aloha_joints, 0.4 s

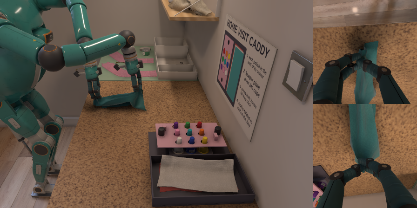R joints 80 53 -50 77 71 -87 -47, 622 -249 880, 18 1 -98, 10 100 3, 0, tips 0 -5 141, 12 -8 142, -12 7 145. L joints 133 -7 -121 61 -50 45 163, 436 -232 834, 15 -12 -98, 11 99 -10, 0, tips 0 -11 140, 12 -16 145, -12 -11 143. Torso joints 443. Base. Camera 637 -1259 1411, 6 85 -52, 100 -5 3
[2.320, -0.115, -2.109, 1.070, -0.877, 0.791, 2.844, 0.00, 0.000, -0.011, 0.140, 0.012, -0.016, 0.145, -0.012, -0.011, 0.143, 1.395, 0.931, -0.881, 1.352, 1.234, -1.523, -0.819, 0.00, 0.000, -0.005, 0.141, 0.012, -0.008, 0.142, -0.012, 0.007, 0.145, 0.443, 0.000, 0.000, 0.000]

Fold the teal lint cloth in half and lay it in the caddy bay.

[2.263, -0.156, -2.096, 0.966, -0.875, 0.836, 2.764, 0.00, 0.000, -0.026, 0.127, 0.012, -0.001, 0.138, -0.012, 0.003, 0.137, 1.365, 0.929, -0.881, 1.279, 1.238, -1.497, -0.855, 0.00, 0.000, 0.014, 0.130, 0.012, -0.022, 0.133, -0.012, -0.011, 0.135, 0.443, 0.000, 0.000, 0.000]
